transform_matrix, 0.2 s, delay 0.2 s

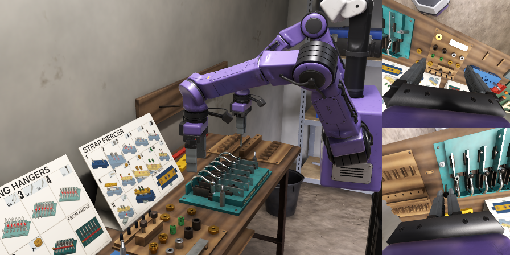R 437 -266 170, 0 -2 -100, 20 98 -1, 13. L 479 285 261, 0 0 -100, 0 100 0, 94. Base. Camera 177 1411 759, 26 -91 -32, -96 -26 -2
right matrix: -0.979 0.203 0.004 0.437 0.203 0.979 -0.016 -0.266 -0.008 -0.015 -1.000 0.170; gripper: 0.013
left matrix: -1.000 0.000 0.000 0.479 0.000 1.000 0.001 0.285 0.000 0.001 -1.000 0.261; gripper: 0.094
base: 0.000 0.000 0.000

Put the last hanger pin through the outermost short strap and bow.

right matrix: -0.979 0.202 0.003 0.440 0.202 0.979 -0.006 -0.227 -0.004 -0.005 -1.000 0.148; gripper: 0.009
left matrix: -1.000 0.000 0.000 0.479 0.000 1.000 0.000 0.284 0.000 0.000 -1.000 0.261
